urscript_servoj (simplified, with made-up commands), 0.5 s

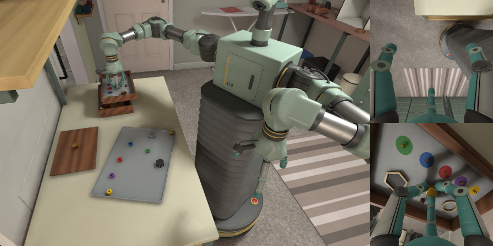R joints 73 92 -77 93 -121 103 -96, 337 -609 113, 0 1 -100, -42 -91 -1, 16, tips 0 -15 146, 14 9 146, -14 8 146. L joints 102 60 -82 129 -117 125 -63, 364 268 241, 0 0 -100, 0 -100 0, 142, tips 0 82 147, 71 -41 147, -71 -41 147. Torso joints 387. Base. Camera 802 389 764, -53 -53 -66, -72 69 3
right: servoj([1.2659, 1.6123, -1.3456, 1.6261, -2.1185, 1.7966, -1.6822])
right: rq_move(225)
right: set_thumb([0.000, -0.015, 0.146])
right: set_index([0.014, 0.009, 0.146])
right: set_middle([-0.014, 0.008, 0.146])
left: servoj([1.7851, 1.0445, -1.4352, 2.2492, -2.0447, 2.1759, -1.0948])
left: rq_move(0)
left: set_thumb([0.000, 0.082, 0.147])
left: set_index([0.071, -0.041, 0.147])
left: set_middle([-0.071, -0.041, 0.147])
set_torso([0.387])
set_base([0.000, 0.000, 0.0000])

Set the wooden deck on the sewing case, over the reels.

right: servoj([1.2307, 1.5403, -1.3583, 1.4876, -2.1064, 1.7290, -1.7135])
right: rq_move(252)
right: set_thumb([0.000, 0.003, 0.136])
right: set_index([-0.009, -0.005, 0.131])
right: set_middle([0.009, -0.005, 0.131])
left: servoj([1.7751, 1.0492, -1.4365, 2.2561, -2.0488, 2.1665, -1.0889])
set_torso([0.392])
set_base([0.000, 0.000, 0.0001])
